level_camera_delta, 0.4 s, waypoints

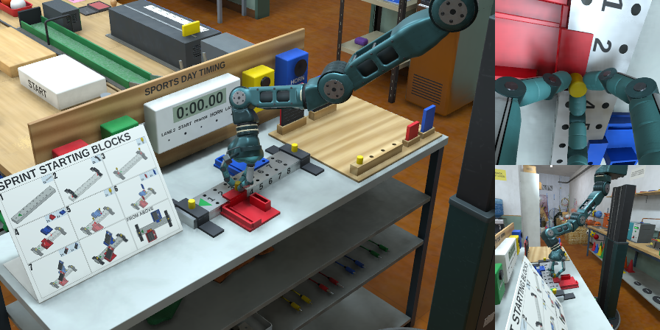R -29 1077 1639, -20 98 2, -42 -10 90, 14, tips 0 -16 151, 13 8 150, -12 7 150. Base. Camera 1132, 0 53 85, 100 0 0

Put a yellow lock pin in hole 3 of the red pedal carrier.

R500501500500500499502t500499500i501500500m499500500 B500500500
